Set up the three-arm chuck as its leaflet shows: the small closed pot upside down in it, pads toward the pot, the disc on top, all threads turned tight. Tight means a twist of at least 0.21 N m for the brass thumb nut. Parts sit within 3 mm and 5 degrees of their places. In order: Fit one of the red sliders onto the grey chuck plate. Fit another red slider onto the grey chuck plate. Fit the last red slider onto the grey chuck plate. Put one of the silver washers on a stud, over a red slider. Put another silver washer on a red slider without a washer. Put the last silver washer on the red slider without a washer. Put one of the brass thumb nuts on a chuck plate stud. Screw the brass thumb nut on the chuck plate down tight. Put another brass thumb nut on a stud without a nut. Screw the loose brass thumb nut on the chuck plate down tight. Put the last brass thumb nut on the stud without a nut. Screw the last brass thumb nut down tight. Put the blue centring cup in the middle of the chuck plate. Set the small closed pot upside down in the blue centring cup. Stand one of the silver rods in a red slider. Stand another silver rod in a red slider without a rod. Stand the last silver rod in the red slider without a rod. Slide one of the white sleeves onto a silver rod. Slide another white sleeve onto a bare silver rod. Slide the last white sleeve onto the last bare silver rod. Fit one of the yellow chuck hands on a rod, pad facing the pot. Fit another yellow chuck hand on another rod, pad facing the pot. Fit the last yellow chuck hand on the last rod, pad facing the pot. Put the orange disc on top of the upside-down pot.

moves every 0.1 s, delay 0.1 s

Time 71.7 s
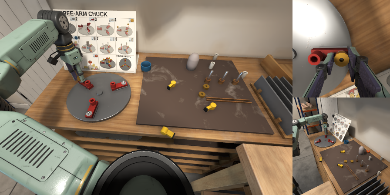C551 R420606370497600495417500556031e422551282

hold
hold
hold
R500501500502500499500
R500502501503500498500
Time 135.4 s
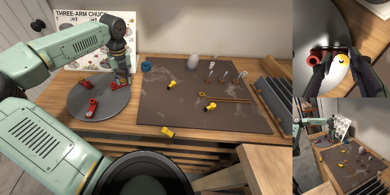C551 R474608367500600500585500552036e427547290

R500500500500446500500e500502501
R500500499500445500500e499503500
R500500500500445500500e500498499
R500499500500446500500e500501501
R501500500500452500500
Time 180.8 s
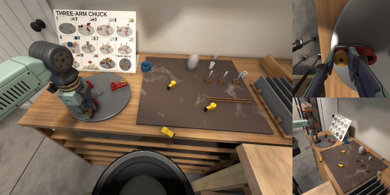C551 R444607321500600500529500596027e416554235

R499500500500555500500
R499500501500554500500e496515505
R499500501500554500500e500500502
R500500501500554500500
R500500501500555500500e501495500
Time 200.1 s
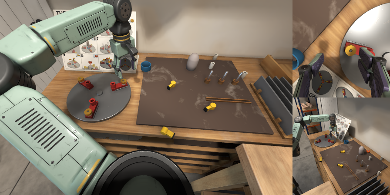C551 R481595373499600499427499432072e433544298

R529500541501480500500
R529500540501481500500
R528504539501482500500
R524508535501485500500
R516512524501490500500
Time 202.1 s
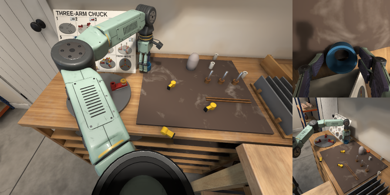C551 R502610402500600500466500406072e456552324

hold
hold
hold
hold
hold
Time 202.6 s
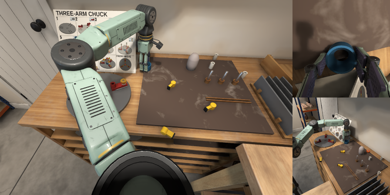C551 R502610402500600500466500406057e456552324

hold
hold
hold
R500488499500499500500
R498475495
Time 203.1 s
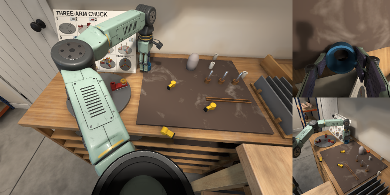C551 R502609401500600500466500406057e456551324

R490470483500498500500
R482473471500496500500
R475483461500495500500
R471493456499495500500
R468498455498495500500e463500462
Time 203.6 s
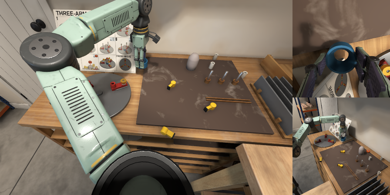C551 R495597390500600501471501404057e446544314

R465498456499494500500e463508461
R462498459499494500500
R459498461499494500500
R457498465499495499500
R454498468499495500500
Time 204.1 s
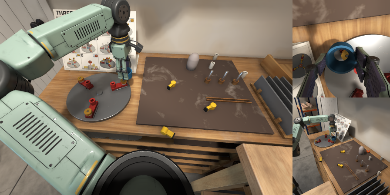C551 R474596365500600501482501402057e425545286

R452498473498495500500
R450500478499495500500
R455509485499496500500
R465518491500497500500
R481522496
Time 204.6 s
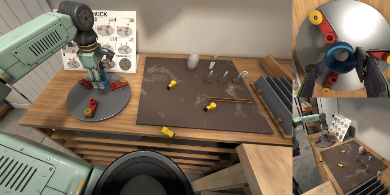C551 R451596354501600500490500401057e419548270

R493520498500499501500
R499512499
hold
hold
hold
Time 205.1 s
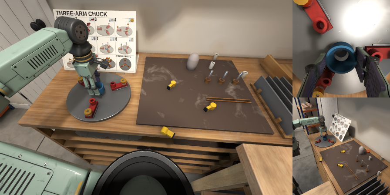C551 R446604353500600500492500400057e417552267

R500503500
R500506500
R500508500
R500508500
R499507500
R499506500
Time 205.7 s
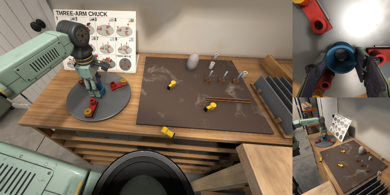C551 R446608353500600500491500400057e417554267

R500504500
hold
hold
R500501500500500500510
hold
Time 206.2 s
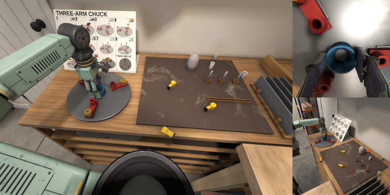C551 R446609353500600500492500400058e416555267

hold
hold
hold
hold
R501488500
R502476501500500500507
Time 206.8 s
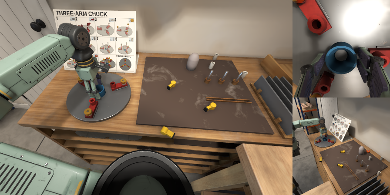C551 R446609353500600500492500400067e416555267

R510467504500500499500
R520465508499501498500
R532473514499502496500
R543484518499502494500
R547491520499502492500
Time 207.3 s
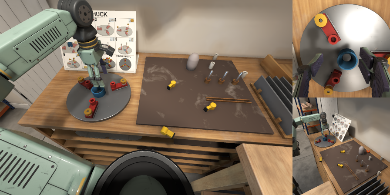C551 R456593357505600499490500401074e420548274

R549493521499503491500
R547494520499503491500
R549494520499503490500
R549493520499503490500
R549493520499503490500
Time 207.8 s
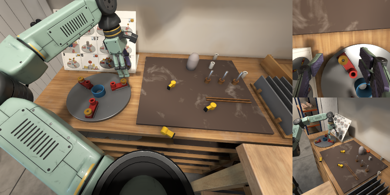C551 R483589368521598496485499401074e427549292

R549493520499504490500e520503531
R549494520499504490500
R548493520498503490500
R548493520498503489500
R548493520498503489500
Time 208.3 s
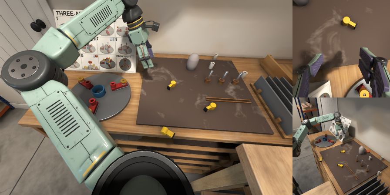C551 R512585381540591490477499403074e441553313

R548493519498503490500
R548493519499503490500
R548493520498503490500
R548493520498503491500
R547493520498503491500
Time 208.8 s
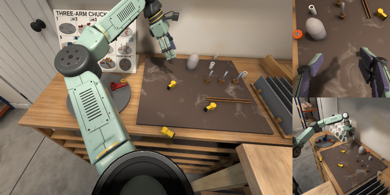C551 R536582391554583483472499404074e456557325

R547493519498503491500
R547494519498502492500
R545497519499502493500
R541501517499501493500
R527508512499500496500
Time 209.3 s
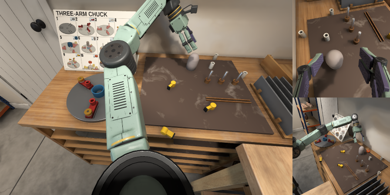C551 R561579401564573476466499406074e481560337

R514512507500500498500
R504509503
hold
hold
hold
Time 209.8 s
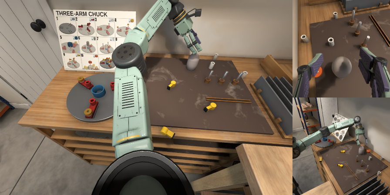C551 R566582404566571476466500406074e490562339

R500508499
R500516499
R499522500
R500525500
R500525499
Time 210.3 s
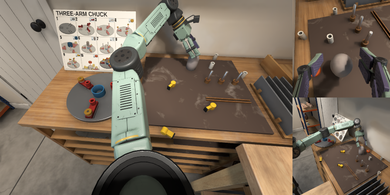C551 R566590403566571476466500406074e487566339

R500525500
R499524500
R500523500
R500517500
R500513500
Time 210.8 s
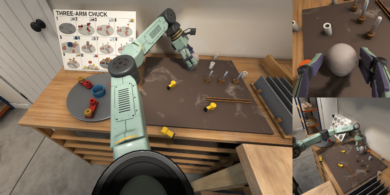C551 R567603403566571476466500406074e484573339

R500507500
hold
hold
R500499500500500500474
hold
R500500500
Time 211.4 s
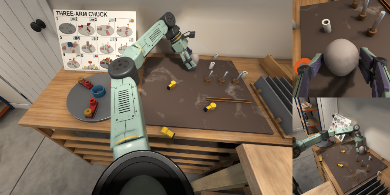C551 R566605403566571476466500406073e484575339

hold
hold
hold
hold
hold
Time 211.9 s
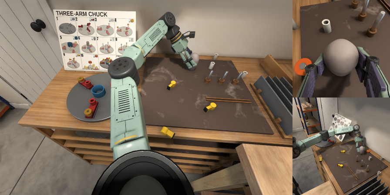C551 R567605403566571476466500406056e484575339

hold
hold
R500488498e498491499
R499477494501501501500e496482498
R498470485504503508500e495474497
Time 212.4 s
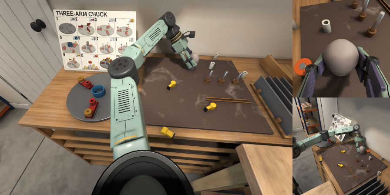C551 R566604403566571476466500406056e483574339

R496472476506506516500e497467495
R496479471509508521500
R495487470511509524500
R495490471512509524500
R495490472512509524500
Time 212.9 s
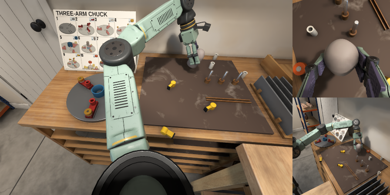C551 R565592390540590481456501410056e482556336

R495491473513509523500
R496491474514509523500
R496491474515509523500e512476492
R496491474515509522500e512483494
R496493474516509521500e511489496
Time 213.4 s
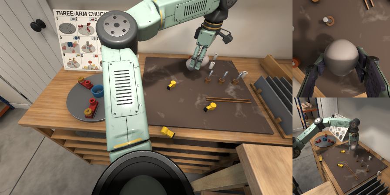C551 R562587376495600504441500419056e486539331

R496497474517509520500e513488496
R497507478518508519500
R497518484518508519500
R498525491517508517500
R500527497515507514500
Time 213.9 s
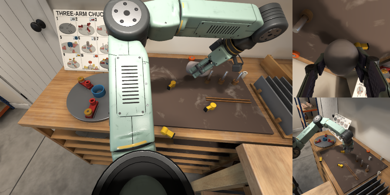C551 R560589364463584539428500430056e493531328

R500527500509504509500
R500527500504502504500
R500525500
R500522500
R500516500
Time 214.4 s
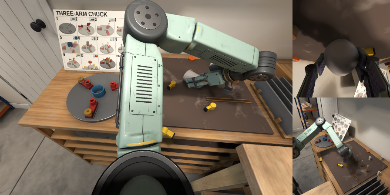C551 R560604363454571554423500436056e501535330

R500510499500500500500
R501504499
hold
hold
hold
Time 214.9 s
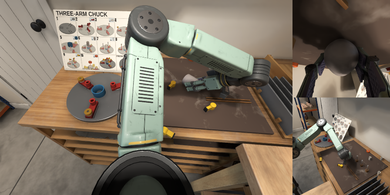C551 R560609363454571554423500436056e502537332

R500501500500500500514
hold
hold
hold
hold
hold
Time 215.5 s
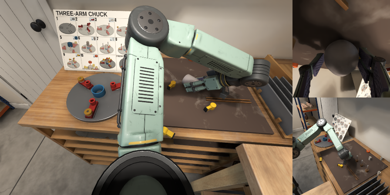C551 R560609363454571554423500436070e502537332

R500499500498500498500
R500498500493500494500
R500498501487500489500
R499498501481500485500
R499498501478500482500
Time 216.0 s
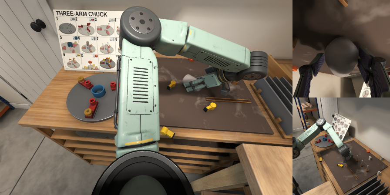C551 R560608363461580546423500436070e496538332

R499498501477500481500
R498499502477500481500
R499500502477500481500
R499500501477500481500
R499500501477500481500
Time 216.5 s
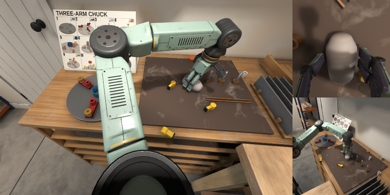C551 R560608364493599507423500436070e477549333

R499501501478500481500
R499502501477500481500
R499502501477500481500
R499503501477500481500
R499503501480500483500
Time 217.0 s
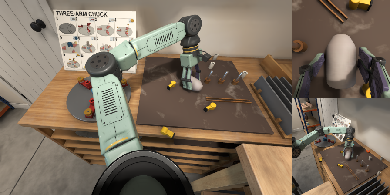C551 R559608364532587462423500436070e468574334

R500502501484500487500
R500501500490500492478
hold
hold
hold
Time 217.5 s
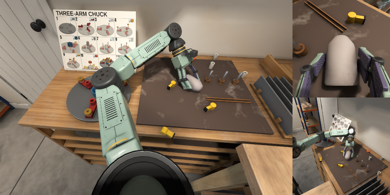C551 R559609364546570446423500436065e468582334

hold
hold
hold
hold
hold
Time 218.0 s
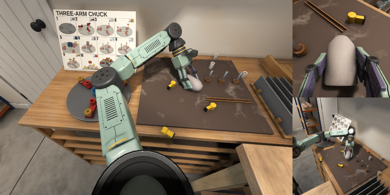C551 R559609364546571446423500436056e468582334

hold
R501488500
R499475500
R489464499502500501500
R476464497503501503500
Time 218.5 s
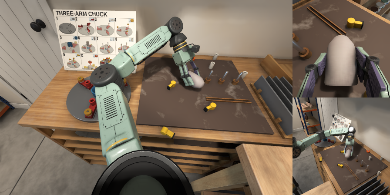C551 R558602364545571446423500436056e469579334

R462473495508504506500
R451488494513506510500e469466482
R447495494515507512500e466455475
R445497494517507513500e466455470
R446498494518507513500e468468469
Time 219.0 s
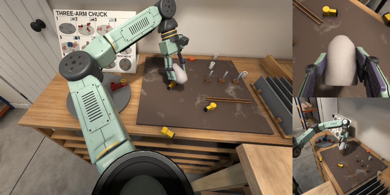C551 R535592361529587460418501443056e455562326

R445497494519508513500e468476467
R446497495520508512500e467482464
R445497495521508512500e466486460
R445496495521508511500e466490455
R445496495522509511500
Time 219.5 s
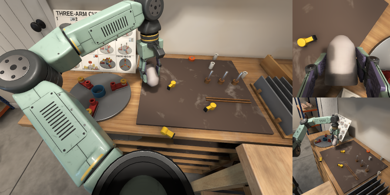C551 R505591358503600495410501455056e437550307

R447496494522508510500
R446496494522508509500
R447496495521508508500
R447496495521507507500
R447496494521507506500
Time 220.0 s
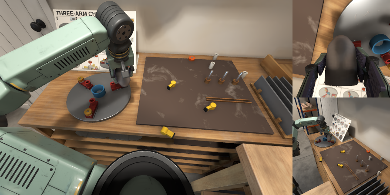C551 R475589355489592536404500470056e419553276

R446496494521507506500
R450499494519506505500
R456504495516505504500
R470510497510503502500
R484513498506501501500
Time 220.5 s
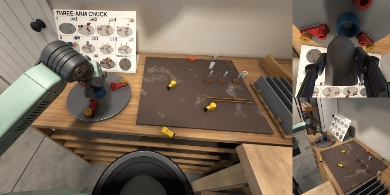C551 R448589352487573567402500482056e412575241

R496509499
hold
R500500500
hold
hold
R500503500
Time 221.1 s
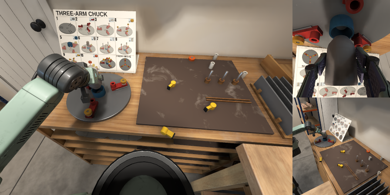C551 R446592352487571569402500482056e413582235

R499506499
R499508499
R500508500
R501509500
R501510500
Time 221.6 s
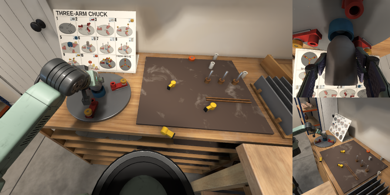C551 R446596351487571569402500482056e414584234

R500510499
R500509499
hold
R500501500
hold
